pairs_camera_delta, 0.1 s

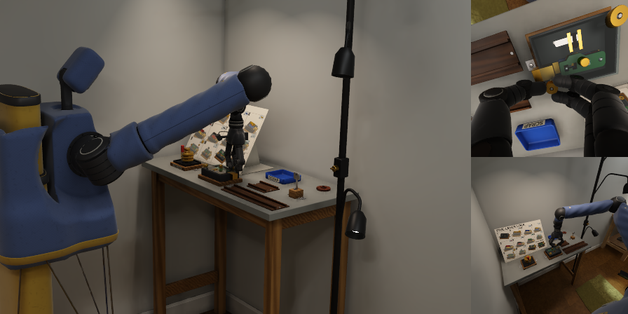R 1 52 2789, -1 97 25, -31 -24 92, 8, tips 0 -16 158, 15 15 159, -15 14 159. Base. Camera 1658, 1 -97 -25

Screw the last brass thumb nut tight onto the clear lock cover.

position x=-2 y=+1 z=+0 rotation rx=+0.2 ry=+22.2 rz=+5.8 grip=-8 thumb thumb_x=+0 thumb_y=+5 thumb_z=-3 index index_x=+0 index_y=-5 index_z=-2 middle middle_x=+0 middle_y=-4 middle_z=-2 | base forward=+0 left=+0 turn_left=+0.0
